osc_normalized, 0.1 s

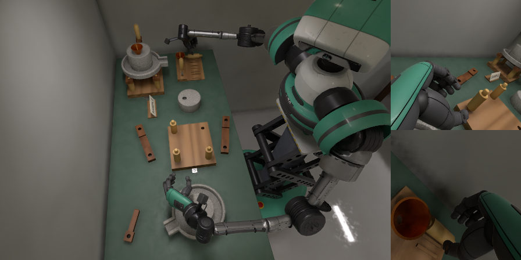R 365 -696 69, -34 3 -94, -7 -100 0, 39, tips 15 20 124, 21 74 126, 4 73 125, -12 74 121, -27 76 109. L 547 147 155, -24 -86 -44, -95 29 -5, 36, tips 15 -21 125, 21 -72 125, 4 -72 125, -12 -73 122, -28 -75 110. Base. Camera 548 490 976, -10 -55 -83, -98 17 0

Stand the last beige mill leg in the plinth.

[-0.001, -0.002, -0.010, 0.000, 0.000, 0.000, 0.18, 0.000, 0.000, 0.000, 0.000, 0.000, 0.000, 0.000, 0.000, 0.000, 0.000, 0.000, 0.000, 0.000, 0.000, 0.000, 0.000, 0.000, 0.000, 0.000, 0.000, 0.000, 0.25, 0.000, 0.000, 0.000, 0.000, 0.000, 0.000, 0.000, 0.000, 0.000, 0.000, 0.000, 0.000, 0.000, 0.000, 0.000, 0.000, 0.000, 0.000]
